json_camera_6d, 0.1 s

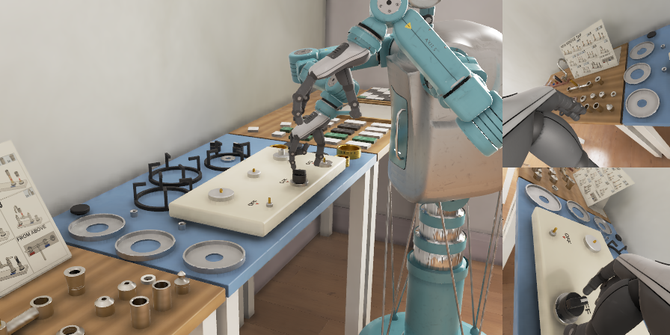R 145 -13 1631, 2 95 33, -96 10 -25, 31, tips 15 17 124, 16 81 126, 6 43 74. L 145 -101 1160, 1 94 33, 97 -9 22, 96, tips 15 12 123, 21 -106 124, 4 -106 125. Base. Camera 628, -2 -95 -33
{"right": {"position": [0.145, -0.013, 1.631], "rotation": [0.267, 0.310, -0.912, -0.964, 0.101, -0.247], "gripper": 0.031, "thumb": [0.015, 0.017, 0.124], "index": [0.016, 0.081, 0.126], "middle": [0.006, 0.043, 0.074]}, "left": {"position": [0.145, -0.101, 1.160], "rotation": [-0.238, -0.316, 0.918, 0.971, -0.092, 0.221], "gripper": 0.096, "thumb": [0.015, 0.012, 0.123], "index": [0.021, -0.106, 0.124], "middle": [0.004, -0.106, 0.125]}, "base": [0.000, 0.000, 0.000]}

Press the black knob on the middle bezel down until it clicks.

{"right": {"position": [0.129, -0.004, 1.629], "rotation": [0.267, 0.310, -0.912, -0.963, 0.103, -0.247], "gripper": 0.028, "thumb": [0.015, 0.017, 0.124], "index": [0.015, 0.077, 0.125], "middle": [0.006, 0.043, 0.074]}, "left": {"position": [0.145, -0.101, 1.160], "rotation": [-0.238, -0.316, 0.918, 0.971, -0.092, 0.220], "gripper": 0.096, "thumb": [0.015, 0.012, 0.123], "index": [0.021, -0.106, 0.124], "middle": [0.004, -0.106, 0.125]}, "base": [0.000, 0.000, 0.000]}
